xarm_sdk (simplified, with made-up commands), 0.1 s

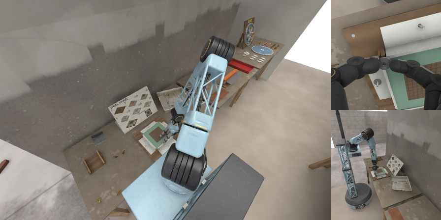R 352 -279 92, 1 4 -100, 27 96 4, 14, tips 0 -22 158, 30 106 170, 0 16 160, -30 114 166. Base. Head -43 50. Camera -3 152 1081, 47 -44 -77, -68 -73 0
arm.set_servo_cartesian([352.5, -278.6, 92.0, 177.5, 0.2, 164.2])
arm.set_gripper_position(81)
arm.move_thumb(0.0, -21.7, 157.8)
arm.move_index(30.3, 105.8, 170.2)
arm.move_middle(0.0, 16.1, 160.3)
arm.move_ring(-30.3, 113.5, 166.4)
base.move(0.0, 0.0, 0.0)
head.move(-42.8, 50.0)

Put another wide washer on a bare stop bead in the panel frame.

arm.set_servo_cartesian([340.3, -222.5, 87.9, 177.2, -0.2, 181.7])
arm.set_gripper_position(2)
arm.move_thumb(0.0, -19.2, 156.5)
arm.move_index(30.3, 105.9, 170.1)
arm.move_middle(0.0, 12.5, 158.8)
arm.move_ring(-30.3, 113.5, 166.6)
